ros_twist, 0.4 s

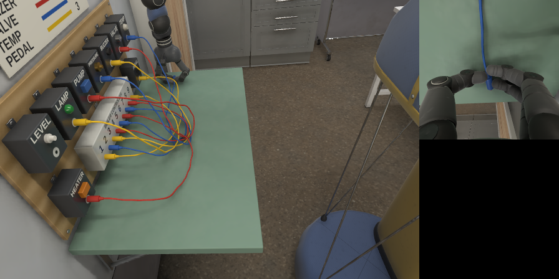R 793 -515 807, -1 -10 -100, 99 -11 0, 2, tips 0 -15 158, 15 4 158, -15 16 160. Base. Camera 534 523 1410, 10 -73 -67, -99 -4 -9

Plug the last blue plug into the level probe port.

twist: {linear: {x: 0.000, y: 0.001, z: 0.042}, angular: {x: 0.00, y: 0.00, z: 0.00}}
gripper: {position: 0.000}
thumb: {thumb_x: 0.000, thumb_y: -0.004, thumb_z: 0.003}
index: {index_x: 0.000, index_y: 0.004, index_z: 0.003}
middle: {middle_x: 0.000, middle_y: 0.007, middle_z: 0.005}
cmd_vel: {linear: {x: 0.000, y: 0.000}, angular: {z: 0.000}}
